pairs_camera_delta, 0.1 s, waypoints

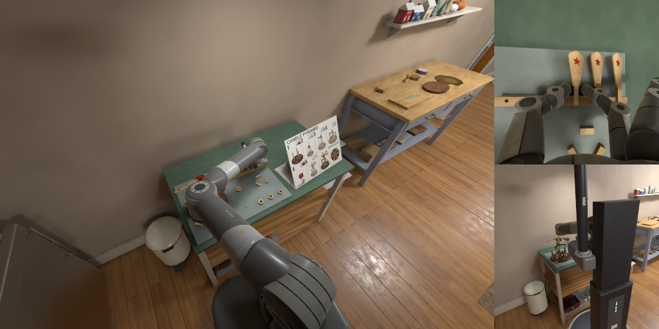R -2 1 1215, -18 28 94, 88 -39 28, 19, tips 0 -23 176, 30 125 157, 0 19 178, -30 125 157. Base. Camera 953, 0 -68 -73

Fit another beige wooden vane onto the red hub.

position x=+0 y=+8 z=+9 rotation rx=+0.5 ry=+0.4 rz=-0.3 grip=-10 thumb thumb_x=+0 thumb_y=+5 thumb_z=+0 index index_x=+0 index_y=+0 index_z=+0 middle middle_x=+0 middle_y=-5 middle_z=+0 ring ring_x=+0 ring_y=+0 ring_z=+0 | base forward=+1 left=+0 turn_left=+0.0
